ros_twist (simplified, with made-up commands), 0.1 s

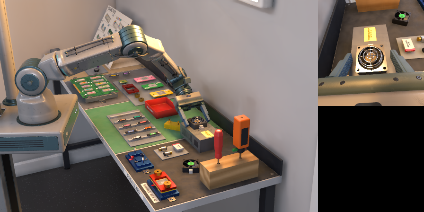R 659 95 75, 34 -74 -57, -91 -41 -1, 84. Base. Camera 556 -1690 943, -2 91 -41, 100 1 -3

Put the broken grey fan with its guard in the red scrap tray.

twist: {linear: {x: 0.000, y: 0.000, z: 0.000}, angular: {x: 0.00, y: 0.00, z: 0.00}}
gripper: {position: 0.055}
cmd_vel: {linear: {x: 0.000, y: 0.000}, angular: {z: 0.00}}
